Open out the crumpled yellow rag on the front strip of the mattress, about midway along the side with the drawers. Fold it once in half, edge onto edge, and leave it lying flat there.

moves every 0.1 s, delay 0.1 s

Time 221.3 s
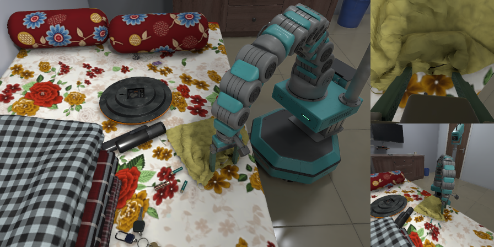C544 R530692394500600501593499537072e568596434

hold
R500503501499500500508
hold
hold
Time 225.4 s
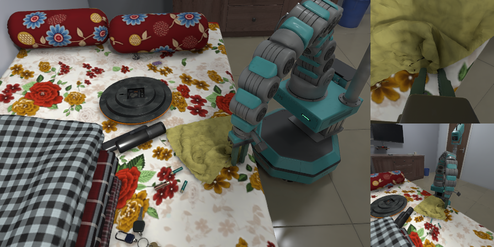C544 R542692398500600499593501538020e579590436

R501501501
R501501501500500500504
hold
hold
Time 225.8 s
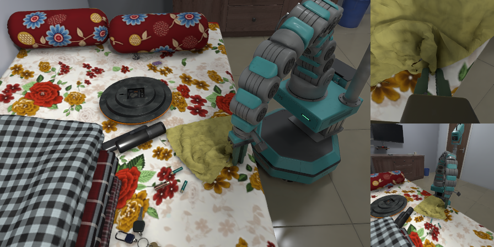C544 R542692398499600499593501538012e580590436

R501501501500500500495
hold
hold
hold
R501501501500500499504
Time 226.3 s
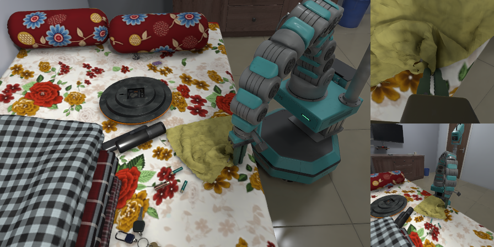C544 R542692398499600499593501538005e580590435

hold
R500501501500500500497
hold
hold
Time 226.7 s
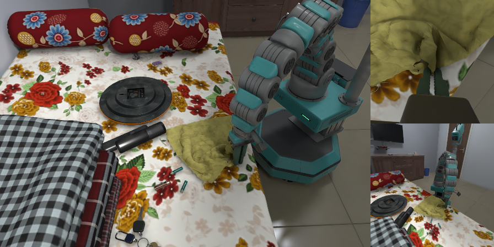C544 R542692398499600500593501538007e580590435

hold
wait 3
R501502502
hold
R501501501
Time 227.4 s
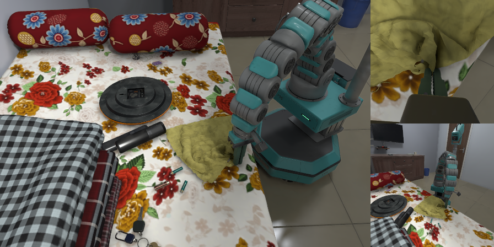C544 R542692398499600499593501538003e580590436

hold
hold
R503495500
R506491499500500499500
R511485497
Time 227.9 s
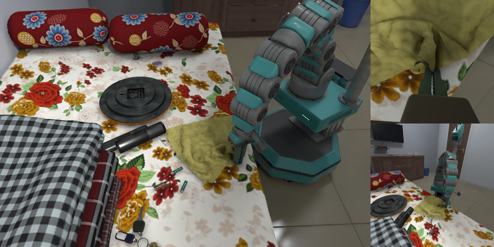C544 R543691398499600500593501538003e580590436

R517482494501500499500
R522484491
R524489491500500499500
R520492493
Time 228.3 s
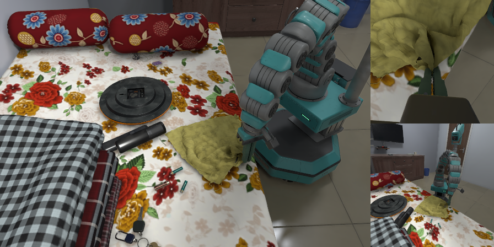C544 R550685395500600500593500537003e586586435

R513495496
R506497498
hold
hold
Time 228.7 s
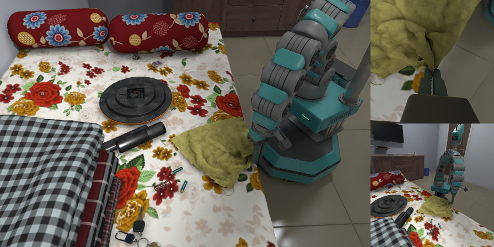C544 R556683393501600500593499537003e590585434

hold
hold
R500498501501498501500
R500497502503497502500
R499495502505495505500
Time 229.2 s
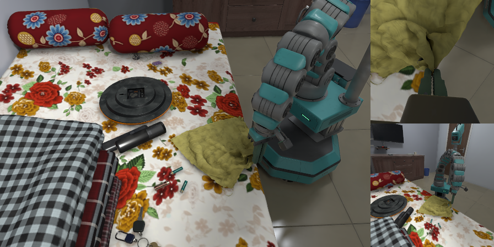C544 R556683393500600502592499539003e591585434

R497492503507492507500
R496491504509490508500
R496491505510490508500
R496491505511489509500
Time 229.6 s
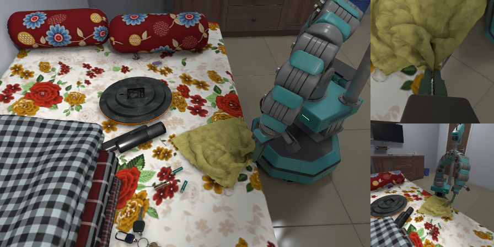C544 R554680394489599513586504550003e596586430

R496489504510489509500
R497489504510489509500
R497490505511489509500
R496490504510489509500
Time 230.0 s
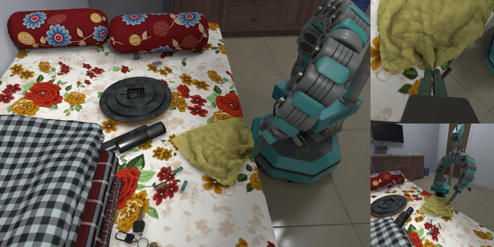C544 R553675395472593524576506565003e604589425

R496489503510489509500
R496488503510489509500
R496489502510490509500
R496489503510491508500
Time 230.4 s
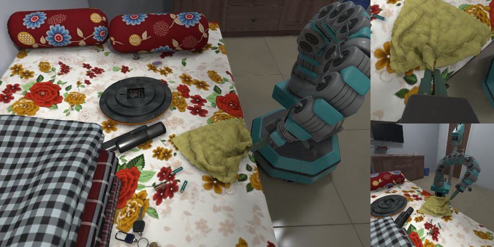C544 R551671396456584532563504577003e613592422

R497490503509491507500
R498493503506493505500
R499495502503496504500
hold
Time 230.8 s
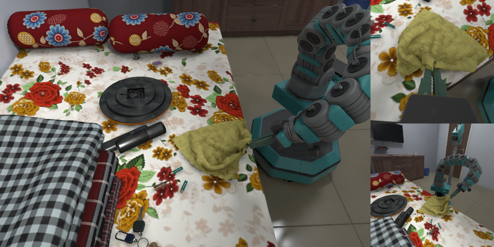C544 R550668397444575535554500584003e619596421

hold
R500499501
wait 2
R500501501499501499500
R499502500498503497500
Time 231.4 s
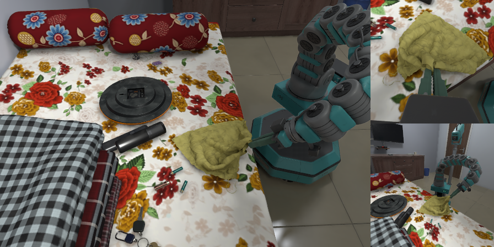C544 R550668397443574535553500585003e620596421

R498505500496506495500
R498508499493508493500
R497510498491509491500
R497511498491510490500
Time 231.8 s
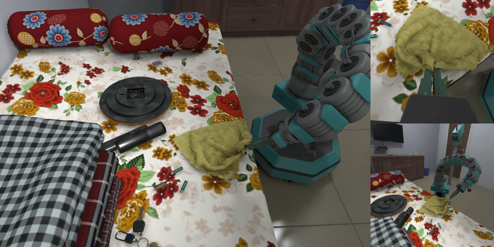C544 R549670397452580535560501580003e614595421

R498512498491511489500
R498511497491511490500
R498510497491511490500
R498510497490511490500
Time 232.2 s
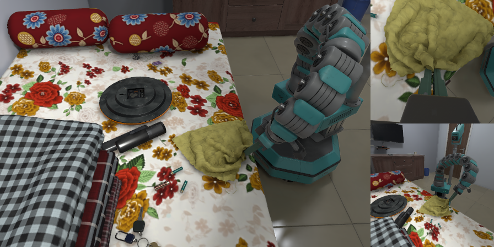C544 R548676395470591530573501569003e601593422

R497512497489511492500
R497515496489511493500
R497516496488511493500
R497516496488511494500
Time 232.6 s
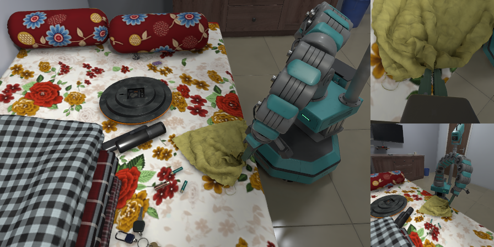C544 R546681393487597519583500555003e590591426

R498513496489511494500
R498512496490509495500
R498509498493506496500
R499504498496504498500
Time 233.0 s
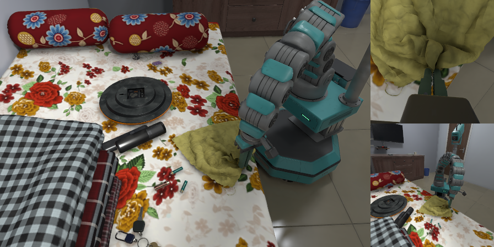C544 R545688392498600504591500541003e582591431

R500501500498502499500
hold
hold
R500499501
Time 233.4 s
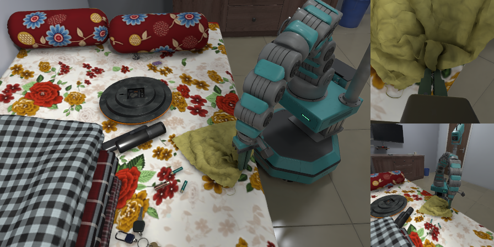C544 R545690391500600500593499538003e580591432

R500499501500500500521
hold
hold
hold
hold
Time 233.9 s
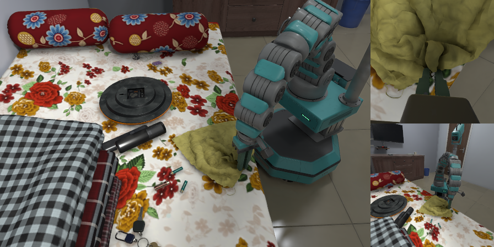C544 R545690391501600500592499538013e580591432

hold
hold
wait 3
R500495501
R500489501500500500503
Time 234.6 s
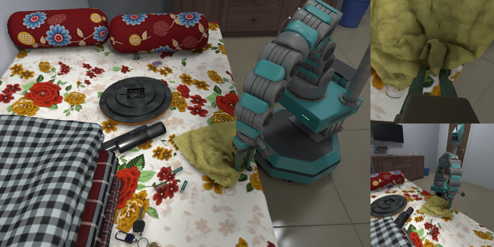C544 R545690391501600501592499538024e580591432

R498481501
R494476501499500501536
R485480503
R479487506500500500537
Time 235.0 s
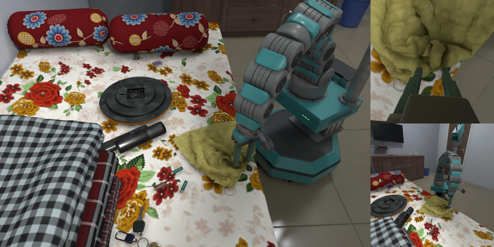C544 R543682391500600500592500538038e580588434

R481494506
R487497503
hold
R499499501
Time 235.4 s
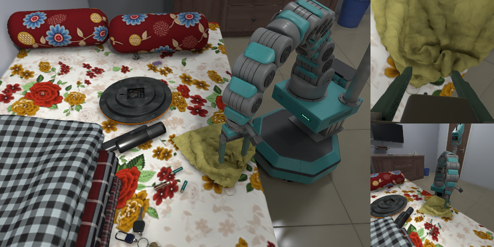C544 R536679393500600500593500538071e575588436

hold
R500499501
hold
R501500501500499500500
R502500501500496500493
R505501500499492500500
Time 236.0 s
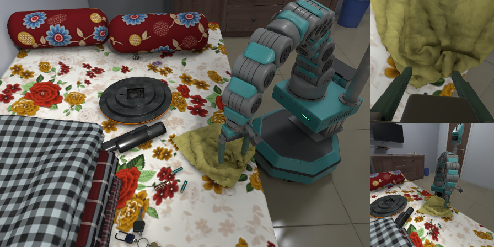C544 R536680393500600500592500539071e574588436

R506502499499489500486
R508503498500486501500
R509504498500484501484
R509504499500484500500
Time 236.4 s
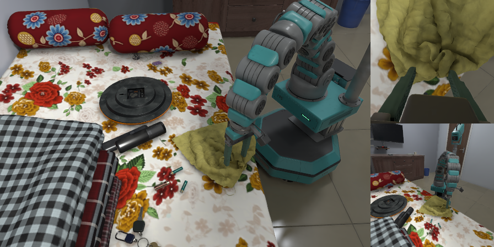C544 R539681392499600500583501556053e577588435

R509504500500484499493
R509505500500484500500
R508504500500485500495
R506503499500486500500
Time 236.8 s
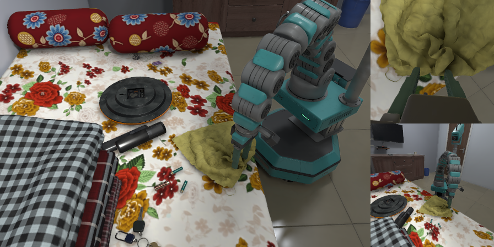C544 R543684392500600500567500574039e579588434

R504504499500489500500
R504510499500494500500
R503515500
R502515500
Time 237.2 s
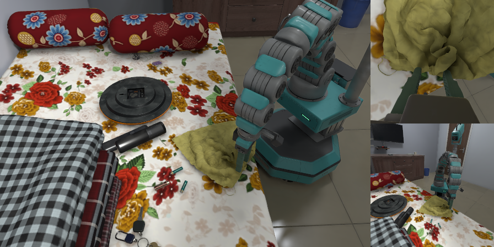C544 R544688391500600500557500582038e580589433

R501511501
R500506502
R500502502500500500500
R500500501
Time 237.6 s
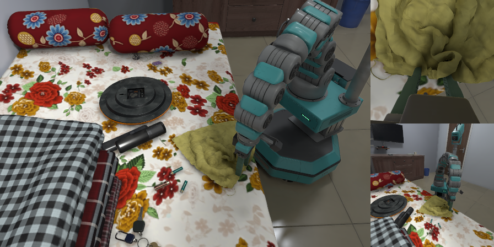C544 R545692391500600500557500582038e580592432

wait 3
R500503501
R501505501500500499500
R501506501
R500507501
R500508501500500500500
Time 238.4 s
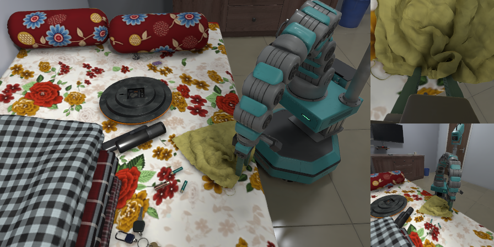C544 R545692391501600501557499582038e579592431

R500508501500500500505
R500508500
R499508499499500500511
R499508498
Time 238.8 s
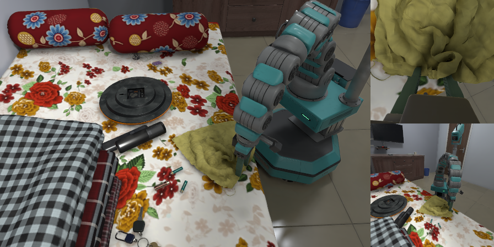C544 R545692391501600502557498582038e579593431

R499508499499500500507
R499508499
R499507499499500500506
R498507498
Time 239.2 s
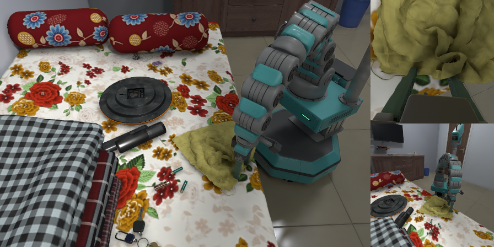C544 R544692390501600501556498583053e578594430

R498508498499500500507
R498508498
R498507498499500500508
R498507497
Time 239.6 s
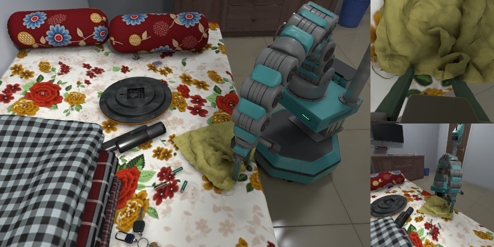C544 R543692389501600501556498583062e577594430

R499507498500500500507
R498507498
R498507498499500500506
R499507498
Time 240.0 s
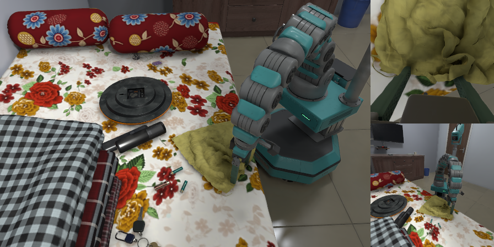C544 R542692388500600501556499583075e577595429

R499507499
R499507499500500500500
hold
hold
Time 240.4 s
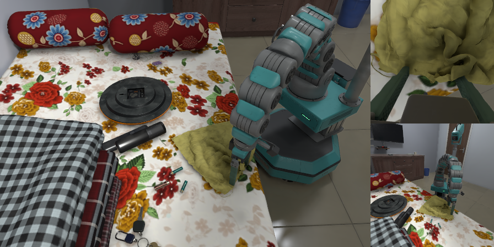C544 R542692387500600501556499583080e576595429

hold
R500497500
R500493501500500500490
R500482506499500500490
R501471511499500500484
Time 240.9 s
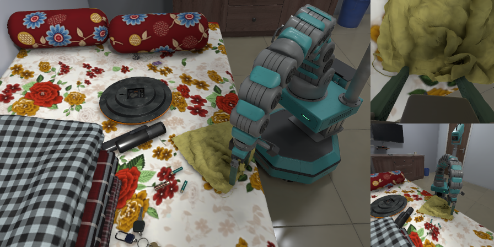C544 R542691387501600501556499583080e576595429

R500474512
R500486511500499500500
R500495507
R501497503
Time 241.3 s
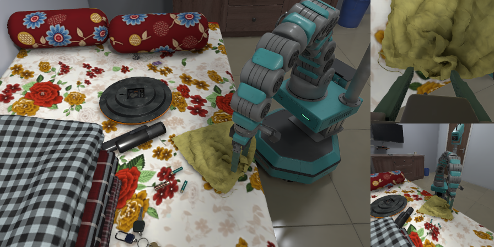C544 R542682391500600500556500583064e578588434

hold
hold
hold
hold
R506502500500500500486
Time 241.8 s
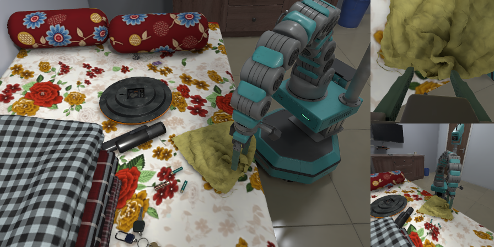C544 R542681392500600500556500583064e579587434

R513506500500500500463
R517512501
R518516500
R512517500
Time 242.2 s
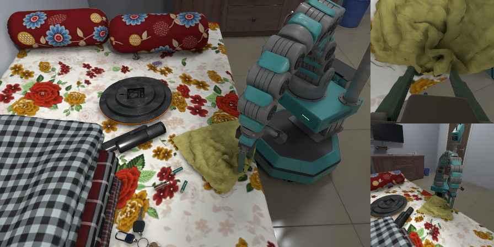C544 R547686392500600500556500583057e582588434

R506514501
R501507500
hold
hold
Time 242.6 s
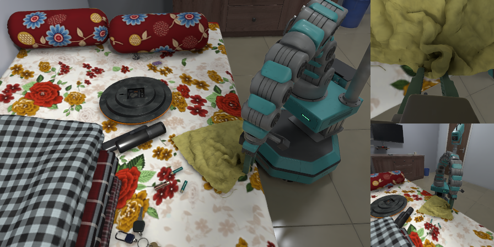C544 R550691392501600500556499583027e584590432

hold
hold
hold
R500499501500500500490
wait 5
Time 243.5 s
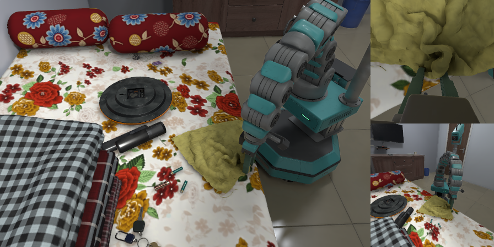C544 R550691392500600500556499583022e584590432

hold
hold
R500499501500500500491
R500499500500500500491
hold
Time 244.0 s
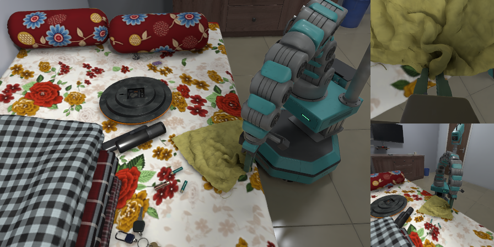C544 R550691392500600501556499583009e584590432

R501499501499500500503
R501499501499500500495
hold
hold
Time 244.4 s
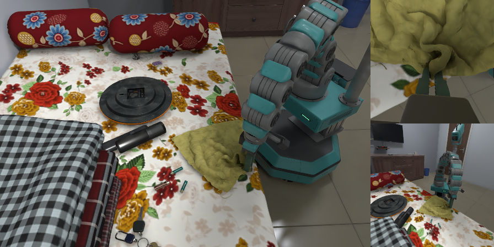C544 R550691392501600500556500583009e584590432

hold
hold
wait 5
R501497500500498501500
R504494499500495501500
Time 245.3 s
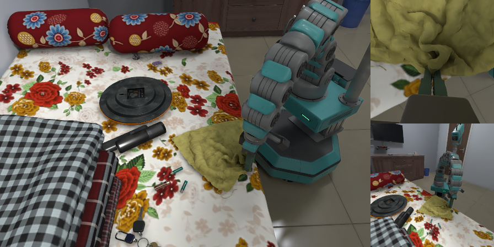C544 R550691391500600500555500583003e584590432

R508490498500490500500
R510488497500486500500
R512489496500484500500
R514492496500483500500
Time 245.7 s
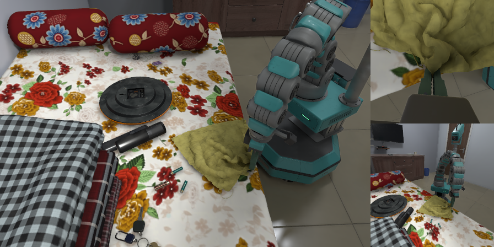C544 R553687390499600500541500591003e587588432

R514495496500482500500
R514497496500481500500
R515498496501482499500
R515499496501482499500
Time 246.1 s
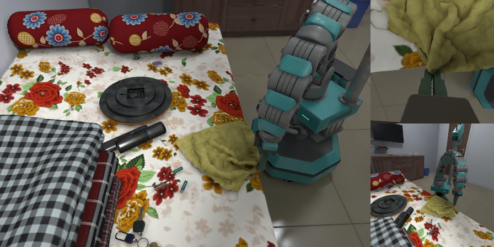C544 R559685388499600500514500599003e591586432

R515500496500482500500
R514499496499482500500
R514499496500483500500
R512499496500485500500
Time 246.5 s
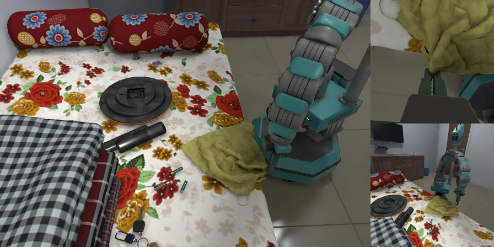C544 R566685386500600500487500599003e595585430

R509499497500489500500
R505499499500493500500
R503499500
hold
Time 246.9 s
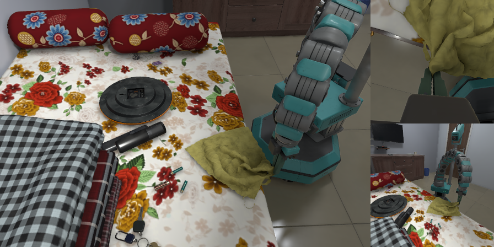C544 R569685384499600501473499596003e598585429

hold
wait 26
R499496501500501500500
R497492502500504500500
R494487502499508500500
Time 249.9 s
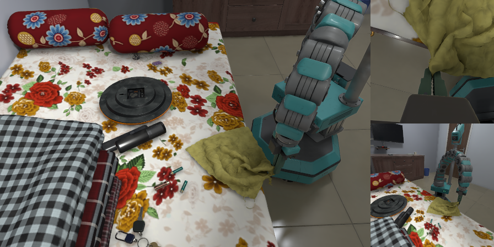C544 R569684384499600501474499597003e598585429

R492482502499511499500
R489477503500514499500
R488475502500516500500
R487476502500517501500
